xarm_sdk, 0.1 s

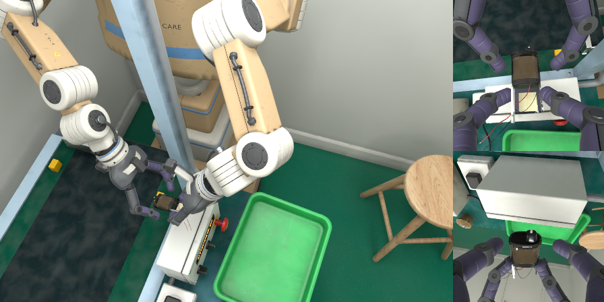R 472 142 1006, 15 54 -83, -99 4 -15, 55, tips 0 -36 146, 0 35 147. L 474 185 1015, 10 -50 -86, -99 5 -14, 28, tips 0 21 145, 0 -24 146. Camera 694 396 1780, -43 -18 -88, -32 95 -4
right.set_servo_cartesian([471.8, 142.4, 1006.2, -169.8, 32.7, -86.8])
right.set_gripper_position(373)
right.move_thumb(0.0, -36.4, 145.9)
right.move_index(0.0, 35.5, 146.7)
left.set_servo_cartesian([473.5, 185.2, 1015.3, -170.8, -29.2, -97.3])
left.set_gripper_position(186)
left.move_thumb(0.0, 20.5, 145.0)
left.move_index(0.0, -23.7, 145.7)

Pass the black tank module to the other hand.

right.set_servo_cartesian([471.9, 142.3, 1006.3, -169.8, 32.8, -86.8])
right.set_gripper_position(307)
right.move_thumb(0.0, -31.4, 145.9)
right.move_index(0.0, 30.5, 146.7)
left.set_servo_cartesian([473.5, 185.3, 1015.3, -170.8, -29.2, -97.3])
left.set_gripper_position(87)
left.move_thumb(0.0, 1.3, 136.9)
left.move_index(0.0, 6.9, 132.5)
